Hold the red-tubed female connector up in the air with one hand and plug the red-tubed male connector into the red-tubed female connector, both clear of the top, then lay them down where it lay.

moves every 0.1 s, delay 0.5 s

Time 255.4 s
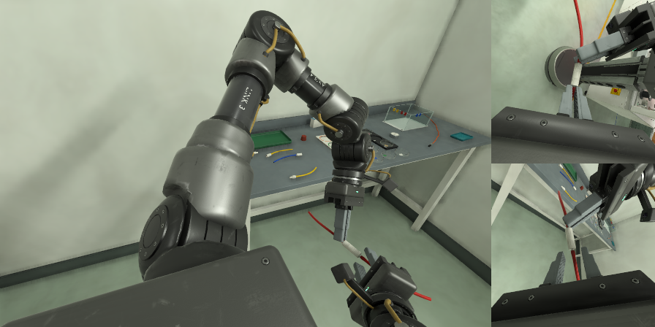C535 R565612317528541587541413528032e602589215 L555612328486578439428450452006e509517371

R497494488e490502513 L496501507501499500500
R497494488e500473519 L496501506501499500500
R495491489500500500500e512432524 L497501506501499499500
R498492487499500500540e513398523 L495502511502498499500
R501489480499501500540e501378524 L490505524504495499500
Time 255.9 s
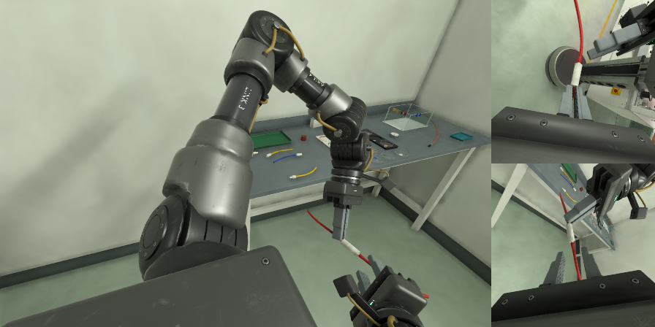C535 R563608310527541587541413528032e599597215 L555612329486579440428450451006e508517371

R504486473499501500540e484381521 L484507536506493499500
R503486474499501500540e476406515 L480508545507492498500
R502490481498501500528e476437509 L478509549507491498500
R501494489e483464506 L478510552508490498500
L478510553508490498500
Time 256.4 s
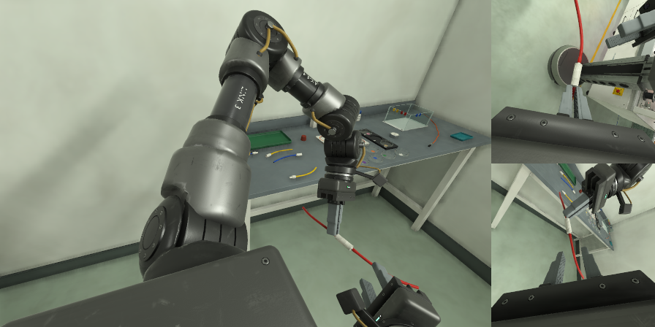C535 R561604303527540588541413527032e600576223 L552613334488580441429452448006e505517371

L477510553508490498500
L477510553508489498500
L477510553507489497500
L477510553507489497500
L477510553507490497500
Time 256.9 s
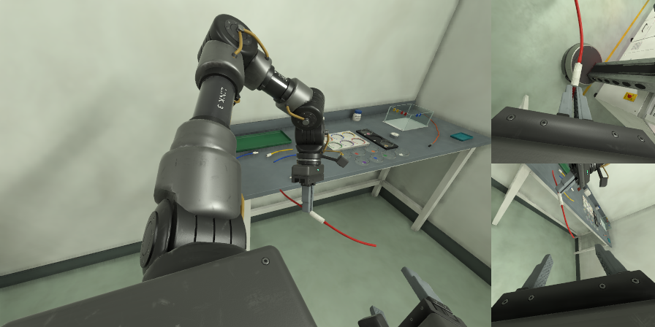C535 R562599293528541587541413528080e592535229 L542617358500587450437461432006e491519374

R501500500 L477509554507489497500
L478509553507489497500
L478509553507489496500
L477509553506489496500
L477509554506489496500
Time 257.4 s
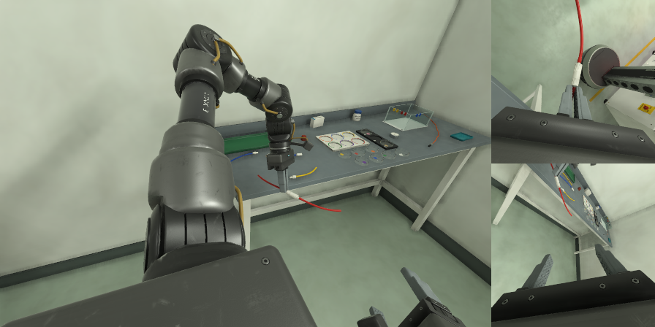C535 R562599293528541587541413528080e592534230 L530623385513592462450473418006e477523376

L477509554506489496500
L478509553506489495500
L478511553505489495500
L479513553505489495500
L481517548505490495500
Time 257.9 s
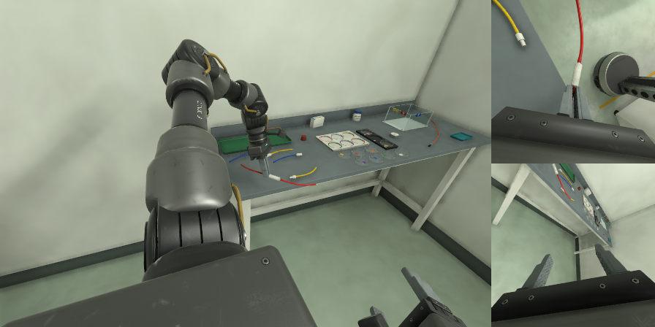C535 R562599293528541587541413528080e592534229 L518627411525593475466485407006e470530378

L484519540505491495500
L487521531504492496500
L492521519503494497500
L496520510502497498500
L500517504
